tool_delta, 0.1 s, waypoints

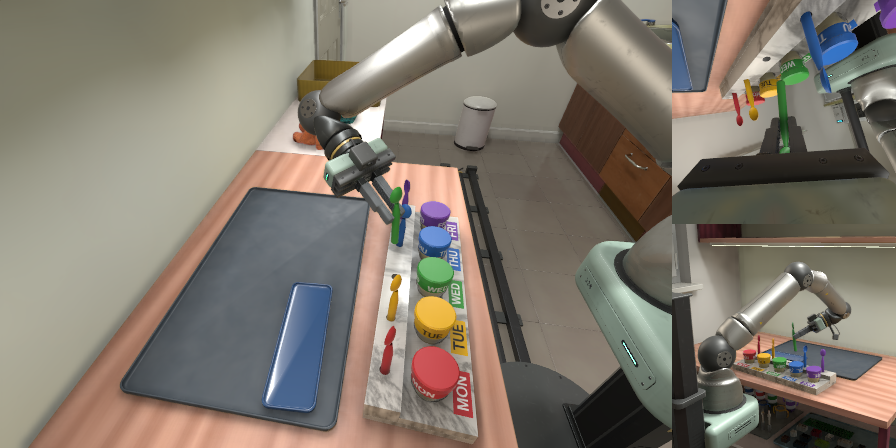R 92 327 429, 54 44 -72, 84 -17 52, 11. Base. Camera 491, 0 63 77, 100 -1 0

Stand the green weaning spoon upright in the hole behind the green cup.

R500498509496498491497 B500500500
